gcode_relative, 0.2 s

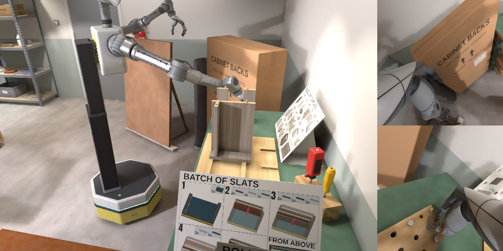R 753 -561 797, 0 0 -100, 95 -30 0, 6, tips 16 34 134, 17 67 135, 7 47 81, -11 43 71. L 650 293 1186, -17 0 -98, -97 16 17, 67, tips 12 -9 134, 25 -93 135, 7 -93 136, -12 -93 132. Base. Camera -193 -1860 1509, 35 82 -45, 91 -40 -3

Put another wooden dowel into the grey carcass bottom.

T1 G91 G1 X0.0 Y0.0 Z0.0 A0.0 B0.0 C0.0 S4.5
T1 M100 (thumb) 0.7 3.3 -0.6
T1 M100 (index) 0.5 -2.1 -0.5
